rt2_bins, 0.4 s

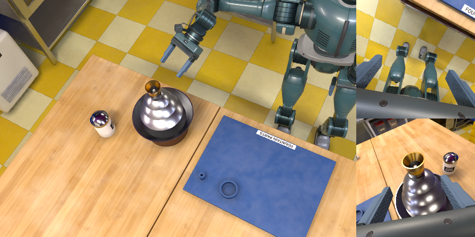R 446 -573 375, 73 -46 -50, -53 -85 1, 83. L 347 61 248, 0 0 -100, 0 -100 0, 110. Base. Camera 1182 -144 1539, -40 -26 -88, -30 94 -14

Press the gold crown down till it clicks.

1 128 128 128 128 128 128 62 128 128 128 128 128 128 0 128 128 128
